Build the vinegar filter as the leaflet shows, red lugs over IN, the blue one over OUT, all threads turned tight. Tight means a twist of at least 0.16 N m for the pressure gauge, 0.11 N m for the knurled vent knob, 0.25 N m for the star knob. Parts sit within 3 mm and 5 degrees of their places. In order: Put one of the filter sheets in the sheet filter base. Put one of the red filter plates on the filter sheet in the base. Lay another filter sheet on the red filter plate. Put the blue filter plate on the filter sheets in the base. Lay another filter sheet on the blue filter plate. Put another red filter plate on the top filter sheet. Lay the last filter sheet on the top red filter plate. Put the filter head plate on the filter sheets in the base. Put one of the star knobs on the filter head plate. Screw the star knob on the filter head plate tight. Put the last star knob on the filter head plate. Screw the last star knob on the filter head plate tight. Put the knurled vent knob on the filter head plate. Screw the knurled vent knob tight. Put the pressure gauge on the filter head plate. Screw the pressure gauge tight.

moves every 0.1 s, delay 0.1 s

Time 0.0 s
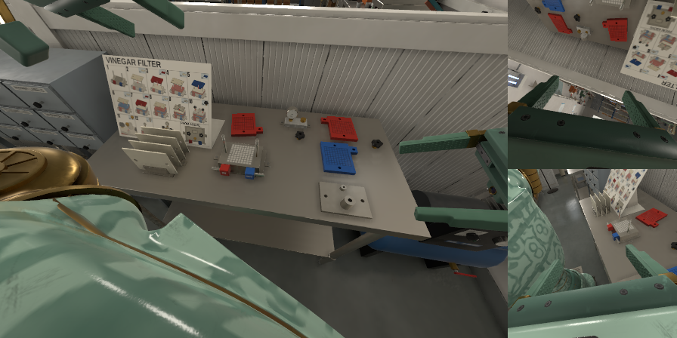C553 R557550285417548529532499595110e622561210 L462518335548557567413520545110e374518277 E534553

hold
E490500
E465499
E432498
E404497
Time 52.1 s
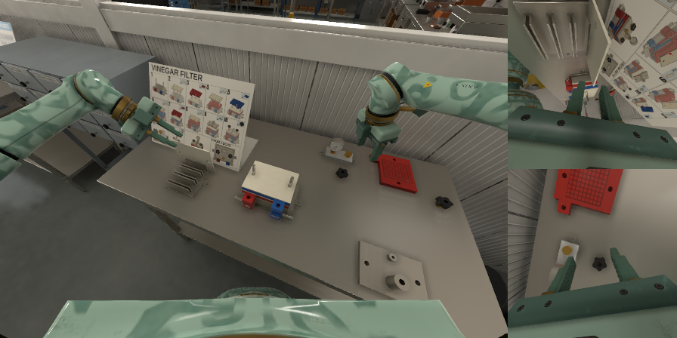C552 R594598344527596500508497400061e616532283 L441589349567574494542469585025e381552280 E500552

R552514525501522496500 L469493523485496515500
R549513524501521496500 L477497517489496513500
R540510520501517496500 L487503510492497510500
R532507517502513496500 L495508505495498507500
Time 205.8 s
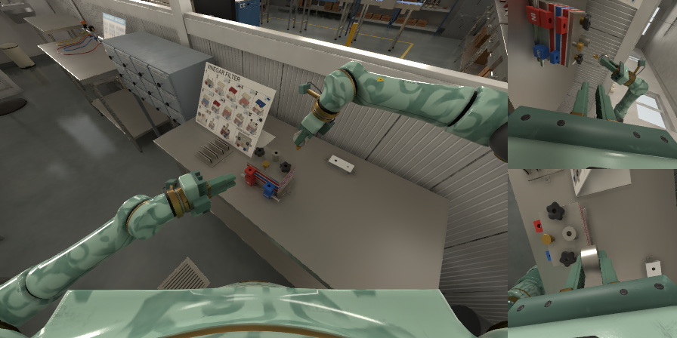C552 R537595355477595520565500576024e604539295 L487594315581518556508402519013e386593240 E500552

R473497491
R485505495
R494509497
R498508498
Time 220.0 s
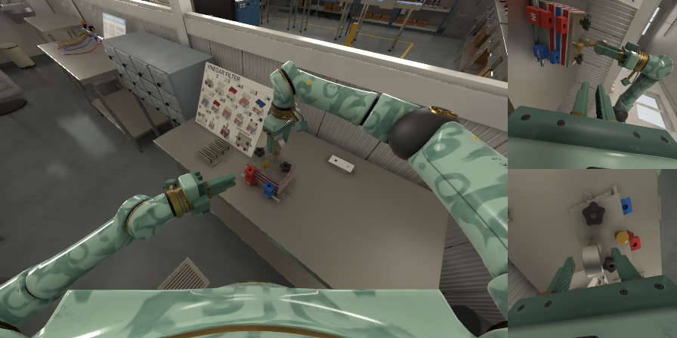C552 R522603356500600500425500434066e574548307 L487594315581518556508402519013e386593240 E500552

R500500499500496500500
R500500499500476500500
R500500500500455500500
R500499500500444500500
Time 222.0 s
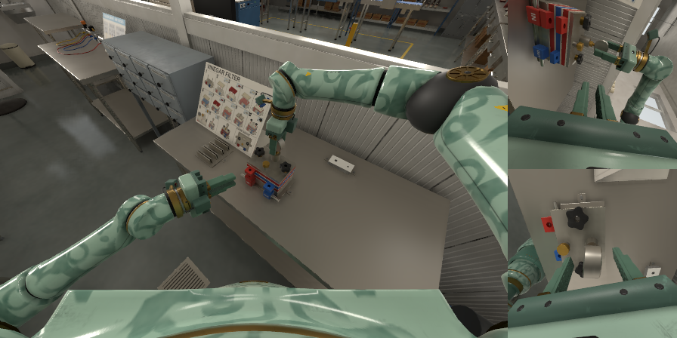C552 R522603356500600500542499591069e573533308 L487594315581518556508402519013e386593240 E500552

R500500499499443500500
R500500499500443501500
R500499500500447500460
R500499500500466500460
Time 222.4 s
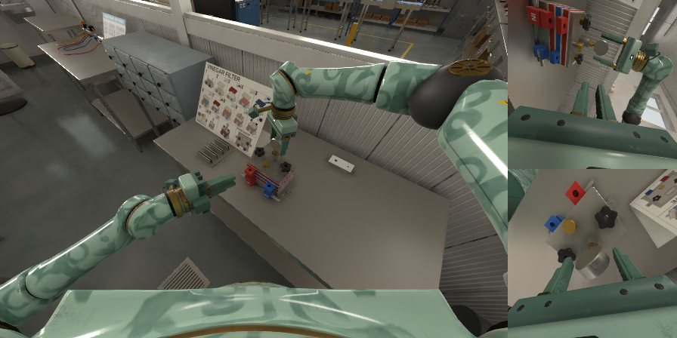C552 R521603356500600500459500591069e573531308 L487594315581518556508402519013e386593240 E500552

R500500500500487500460
R500500499500498500490
R500500499500505500490e501504500
R500500499500525500490
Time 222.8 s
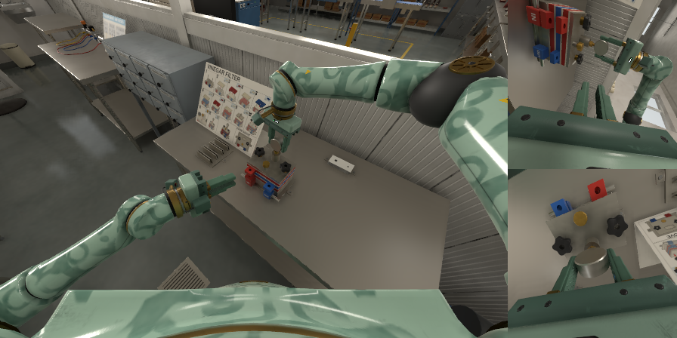C552 R521603356500600500433500574050e573531308 L487594315581518556508402519013e386593240 E500552

R500500499500545500500
R500500500500555500500
R500500500500557500500
R500500500500558500500
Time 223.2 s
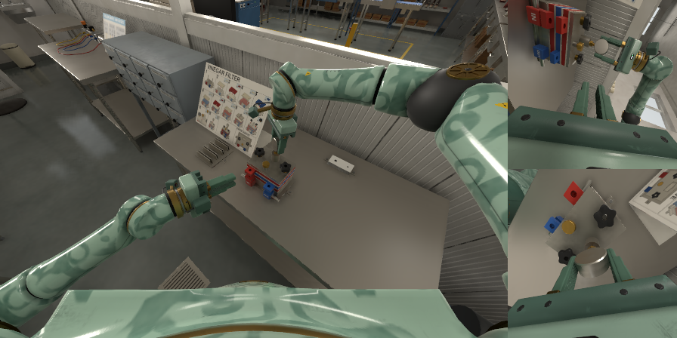C552 R522603356500600500483500599050e573533308 L487595315581518556508402519013e386593240 E500552

R500500500500558500500
R500500501500557500500
R500500501501557500500
R500500501501558500500
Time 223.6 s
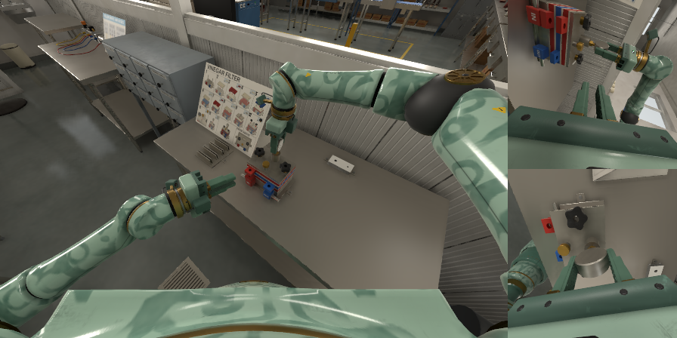C552 R521603356500600500563500578050e573535308 L487595315581518556508402519013e386593240 E500552

R500500501501557500500
R500500501500557500500
R500500501500558500500e501510500
R500500502500557500500
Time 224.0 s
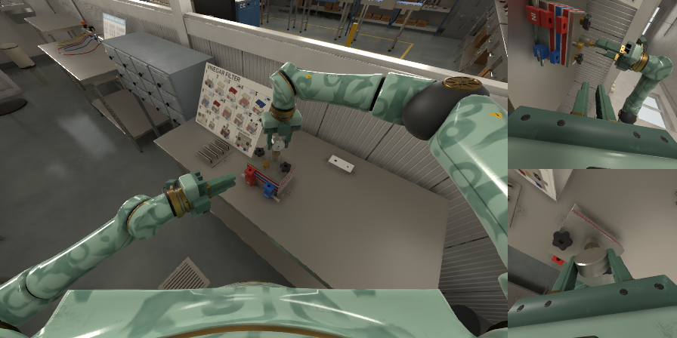C552 R521603356500600500600500502050e574537308 L487595315581518556508402519013e386593240 E500552

R501500502500558500500
R501500502501558500500
R501499502501558500500
R501499501500558500500
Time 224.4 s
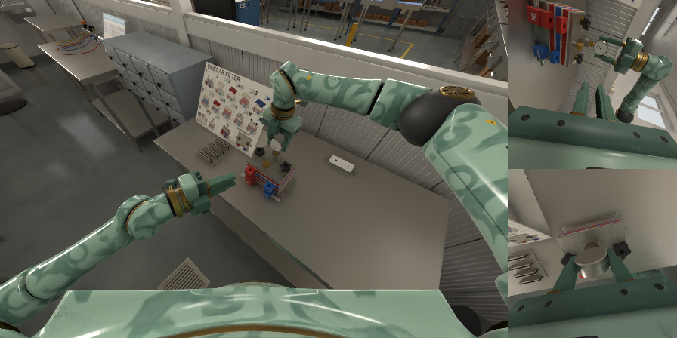C552 R521603356500600500568500427050e575541308 L487594315581518556508402519013e386593240 E500552

R501499501500557500500
R501499501500558500500
R501499501500558500500
R501499501500557500500
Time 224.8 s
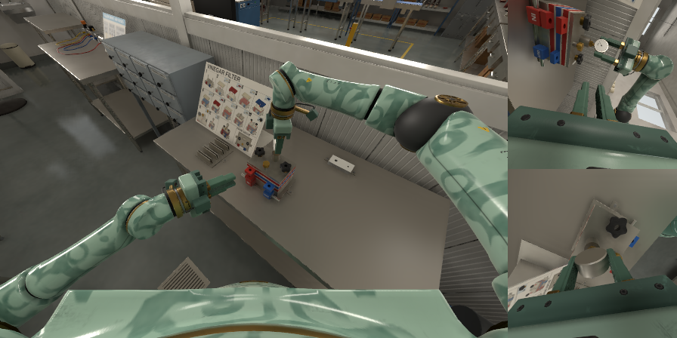C552 R521603356500600500488500401050e575544307 L487594315581518556508402519013e386593240 E500552

R501499501501553500500
R501499500501534500500
R501499500500512500500
hold
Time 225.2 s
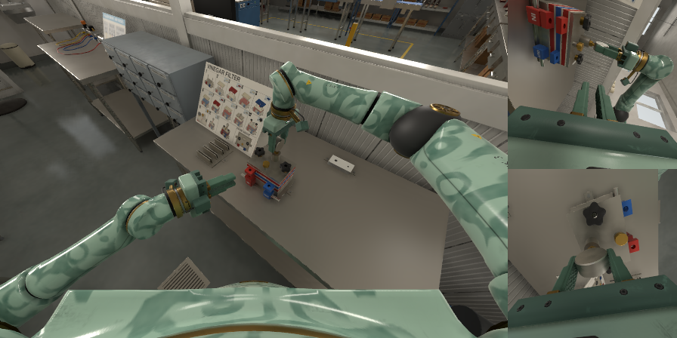C552 R521603356500600500426500432050e574547307 L487594315581518556508402519013e386593240 E500552

hold
R501499500500500500519
hold
hold
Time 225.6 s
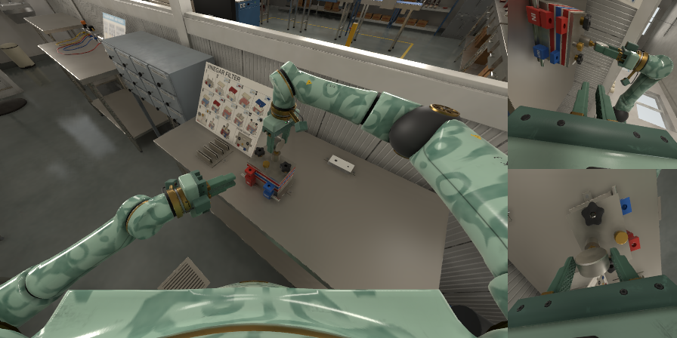C552 R521603356500600500425500434069e574548307 L487594315581518556508402519013e386593240 E500552

hold
R500500499500496500500
R500500499500476500500
R500500500500454500500
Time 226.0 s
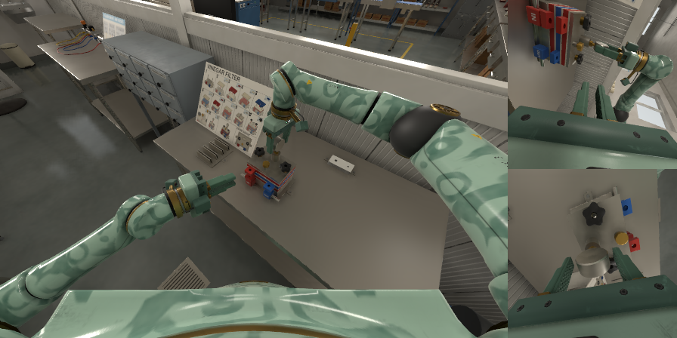C552 R522603356500600500430500429069e575547307 L487594315581518556508402519013e386593240 E500552

R500499500500445500500
R500499500500442500500
R500500499500442500500
R500499499500443500500
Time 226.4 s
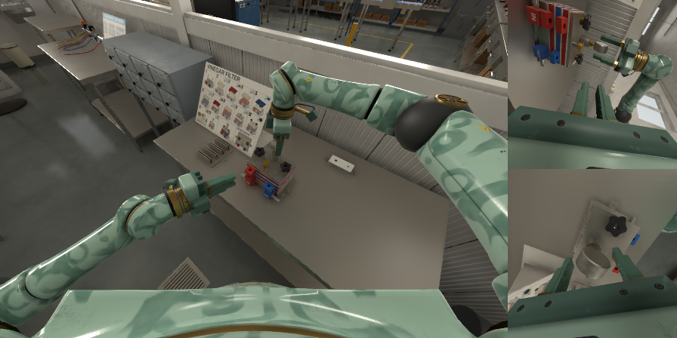C552 R521603356500600500503500400069e574544307 L487594315581518556508402519013e386593240 E500552

R500499499500442500500e500495500
R500499500500443500500
R500500500500442500500
R500500500500443500500
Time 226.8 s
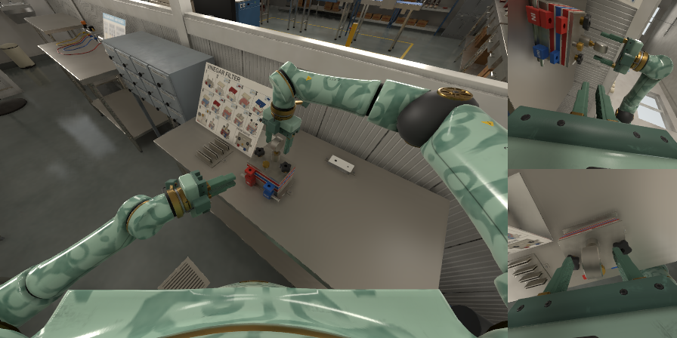C552 R521603356500600500578500437069e574541308 L487594315581518556508402519013e386593240 E500552

R500499499500443500500
R500499499500443500500
R501499500500442501500
R501500500500442501500
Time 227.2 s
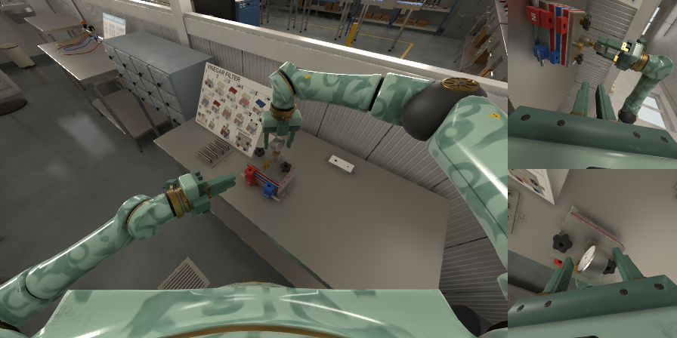C552 R521603356500600500599500517069e574537308 L487594315581518556508402519013e386593240 E500552

R500500500500442500500
R500499499500442500500
R500499500500443500500
R500500499500442500500
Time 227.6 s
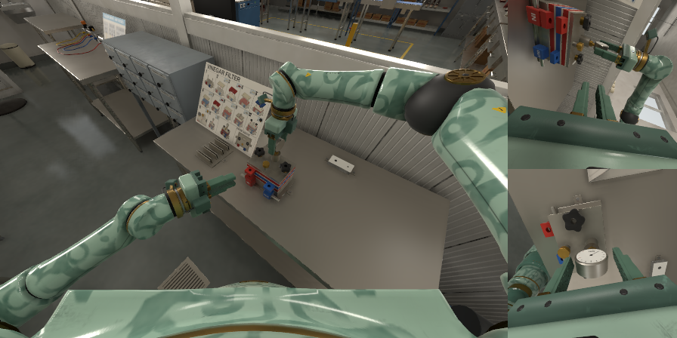C552 R522603356500600500551500586069e573535308 L487594315581518556508402519013e386593240 E500552

R500500500500443500500
R500499500500443500500
R500499499500443500500
R500499499500446500500
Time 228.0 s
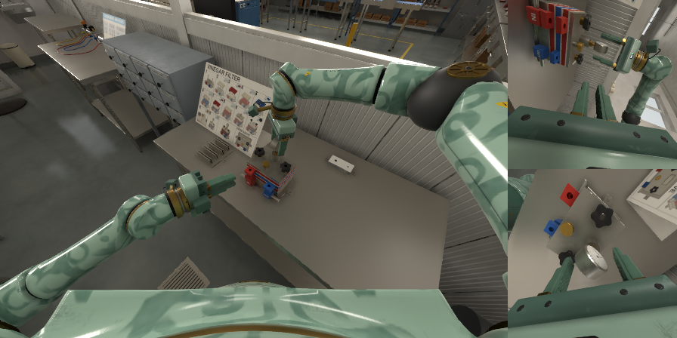C552 R521603356500600500469500595069e573532308 L487594315581518556508402519013e386593240 E500552

R500500499499467500500
R500500500500488500500
R500500500500498500500
hold
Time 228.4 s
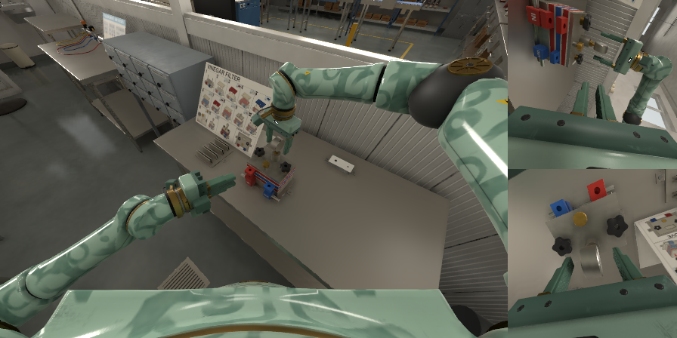C552 R521603356500600500433500575069e572531308 L487594315581518556508402519013e386593240 E500552

hold
R500499499500501500460
R500499500500501500460
R501500500500500500460
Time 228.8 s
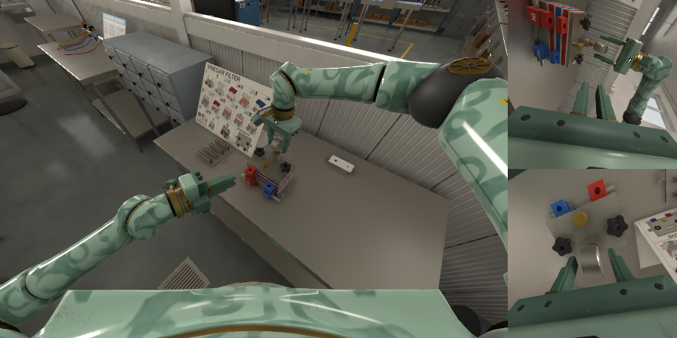C552 R521603356500600500434500575039e572531308 L487594315581518556508402519013e386593240 E500552

R500500499500500500472
hold
hold
R500500500500504500500
R500500500500523500500
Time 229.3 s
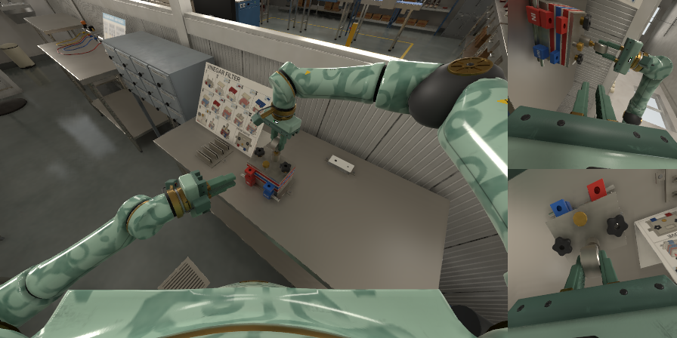C552 R521603356500600500434500575024e572531308 L487594315581518556508402519013e386593240 E500552

R500500500500543500500
R500500500500554500500
R500500500500555500500e502507500
R500500500500555500500
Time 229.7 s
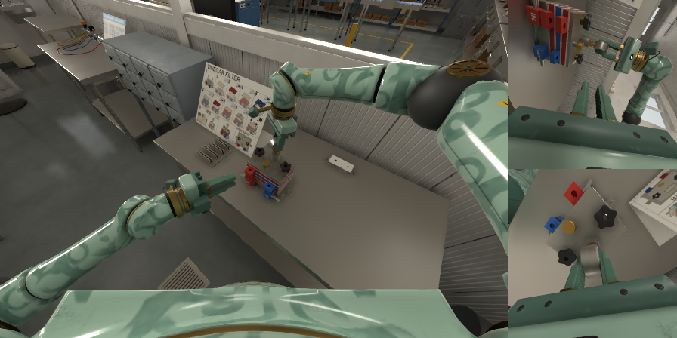C552 R521603356500600500482500598024e573532308 L487594315581518556508402519013e386593240 E500552

R500500500500555500500
R500500501500555500500
R500500501500556500500
R500500501500555500500
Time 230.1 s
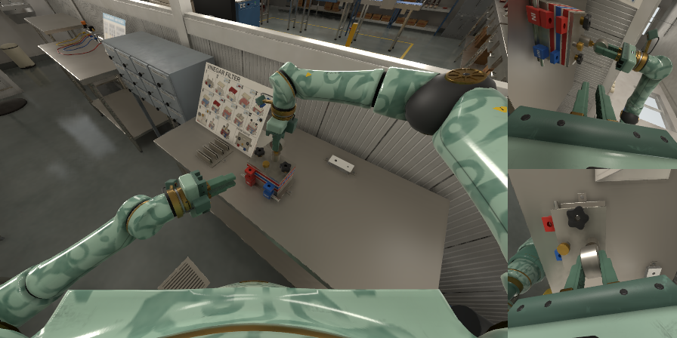C552 R521603356500600500560500580024e573535308 L487594315581518556508402519013e386593240 E500552

R500500501500556500500
R500500501500556500500
R500500501500556500500
R500500501500556500500e500510500
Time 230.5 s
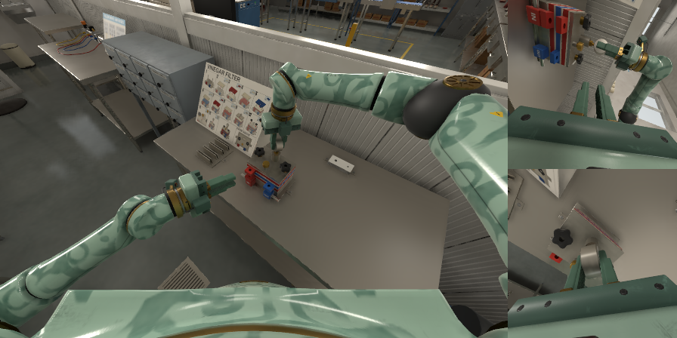C552 R521603356500600500599500511024e574537308 L487594315581518556508402519013e386593240 E500552

R501500501500555500500
R501500501500556500500
R501500501500555500500
R501500501500556500500
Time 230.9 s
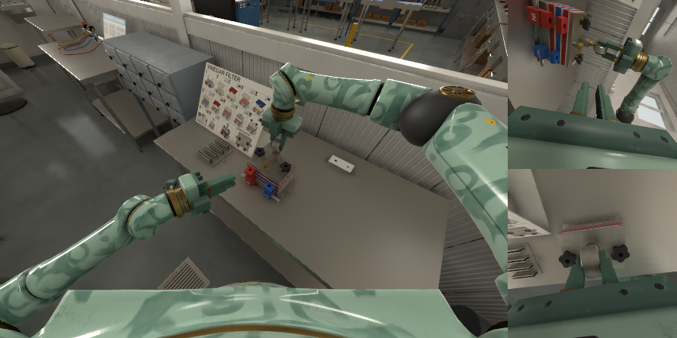C552 R521604356500600500575500434024e575541308 L487594315581518556508402519013e386593240 E500552

R501500501500555500500
R501499501500555500500
R501499501500553500500
R501499501500542500500
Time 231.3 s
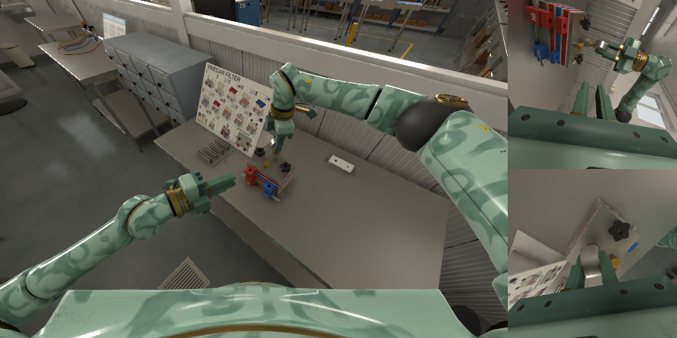C552 R521604356500600500503500400024e575544307 L487594315581518556508402519013e386593240 E500552

R501499501500528500500
R501499500500522500500
R501499500500521500500
R501499500500521500500
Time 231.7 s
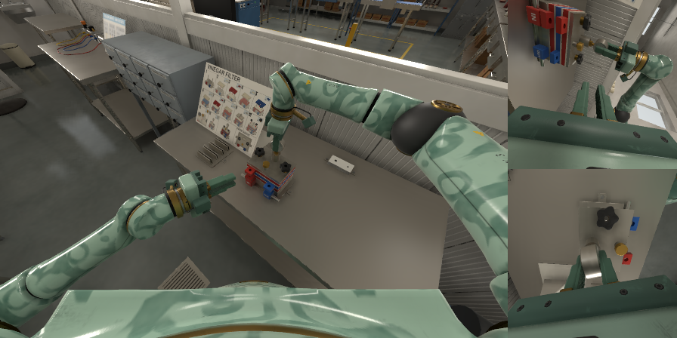C552 R521604356500600500455500411024e574546307 L487594315581518556508402519013e386593240 E500552

R501499500500519500500
R501499500500513500500
hold
hold
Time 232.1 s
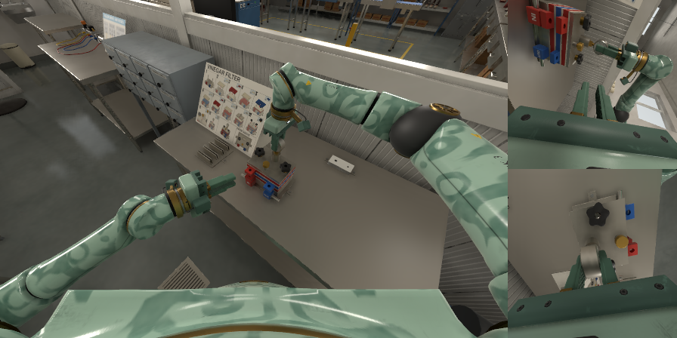C552 R521604356500600500434500425024e574547307 L487594315581518556508402519013e386593240 E500552

R501499500500503500500
R501499500500504500500
R501499500500504500500
hold
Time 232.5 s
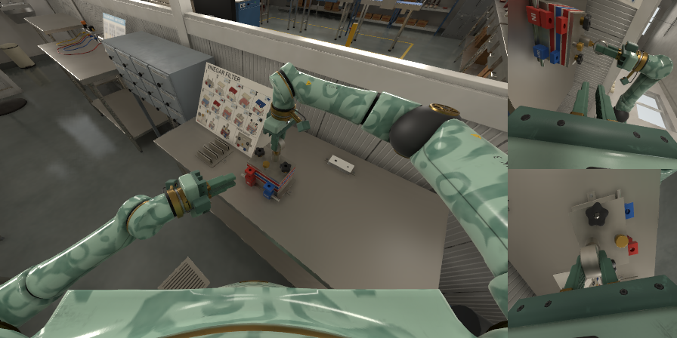C552 R521604356500600500433500426024e574547307 L487594315581518556508402519013e386593240 E500552

hold
R501499500500503500540
R501499500500503500540
R500499500500503500536
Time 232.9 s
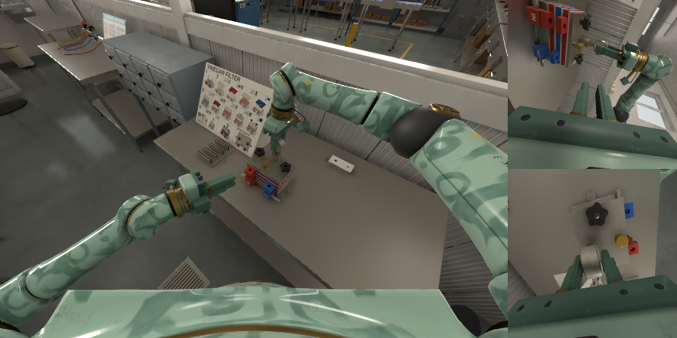C552 R522604356500600500432500427048e574547307 L487594315581518556508402519013e386593240 E500552

hold
hold
hold
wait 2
R500495499
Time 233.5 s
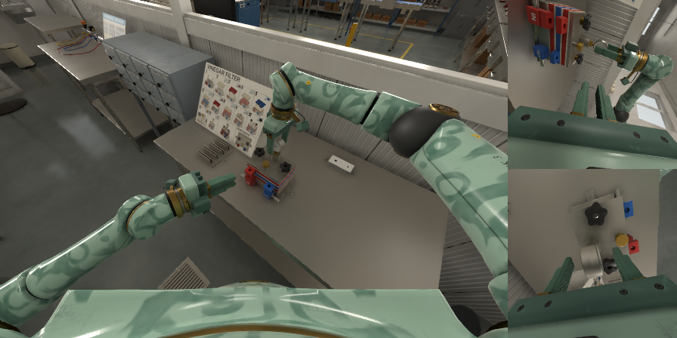C552 R521604356500600500430500428068e574547307 L487594315581518556508402519013e386593240 E500552

R501490499
R503480500
R505471499501500500500
R513464497502500501500
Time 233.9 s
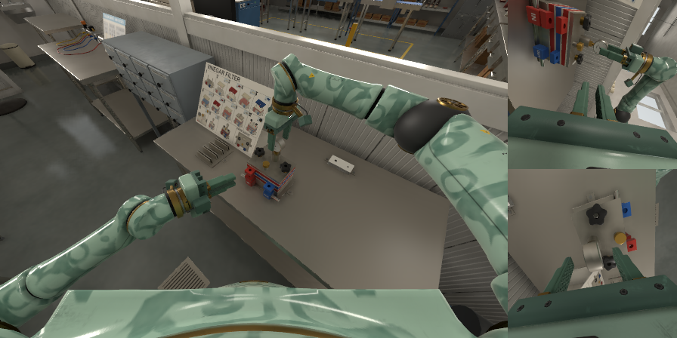C552 R522598356500600500430500428068e575545307 L487594315581518556508402519013e386593240 E500552

R524464495504500502500
R537471494508500503500
R545482494511500504500
R545494494513500505500
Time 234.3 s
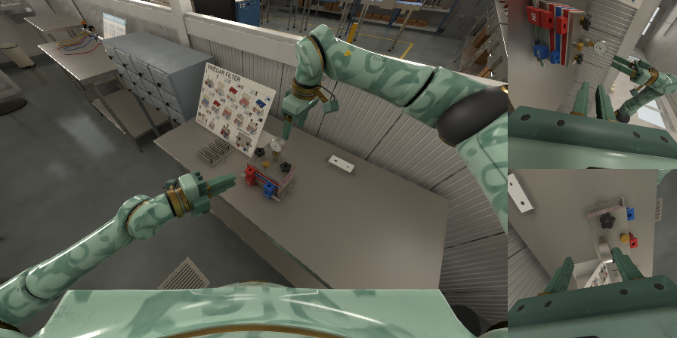C552 R534584354496599510430505428068e588538304 L487594315581518555508402519013e386592240 E500552

R539503495514500504500
R527507497511500503500
R515506499508500502500
R506504499
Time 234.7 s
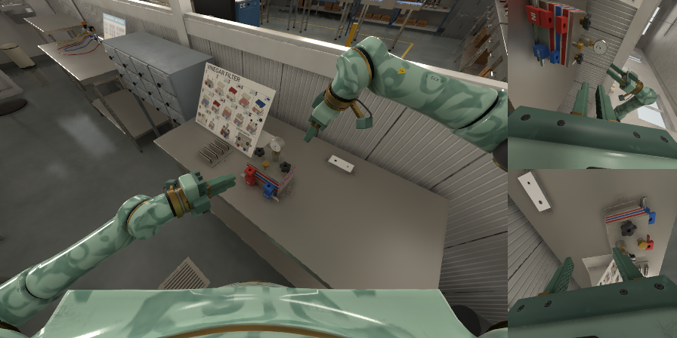C552 R548586353491596528430514430068e607543293 L487594315581518555509402519013e385592240 E500552

hold
hold
hold
hold
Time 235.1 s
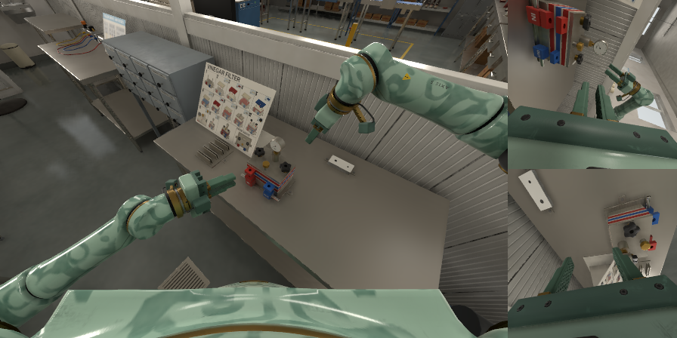C552 R549586352491595530430515430068e610544291 L487594315581518556508402519013e386593240 E500552

hold
hold
hold
hold
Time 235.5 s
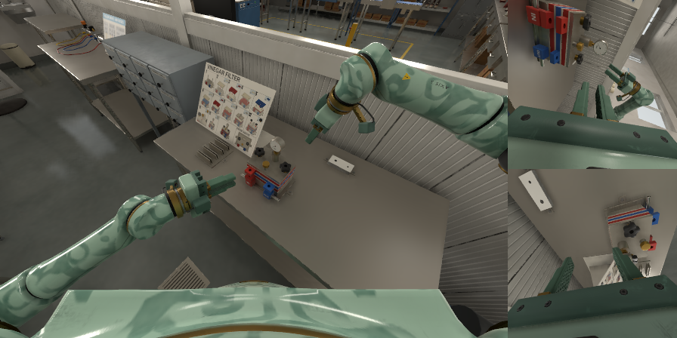C552 R549586352491595529430515430068e610544291 L487594315581518556508402519013e386593240 E500552

done
